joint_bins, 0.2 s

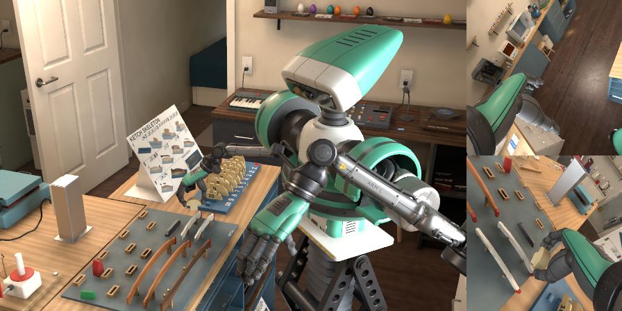R joints -50 22 54 108 63 -51 -22, 175 -584 94, 0 0 -100, 94 -33 0, 50, tips 15 12 124, 24 77 125, 6 77 125, -10 43 56, -22 42 51. L joints 50 88 -15 128 83 -94 46, 370 335 486, -1 0 -100, -99 -16 1, 96, tips 15 12 123, 21 -106 124, 4 -106 125, -12 -107 122, -28 -104 102. Torso joints 443. Base. Camera 772 1052 1074, -38 -82 -42, -91 42 -1

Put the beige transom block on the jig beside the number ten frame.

127 119 138 122 120 131 142 94 128 128 128 128 128 128 128 128 128 128 128 128 128 128 128 128 128 128 128 128 128 128 255 128 128 128 128 128 128 128 128 128 128 128 128 128 128 128 128 128 128 128
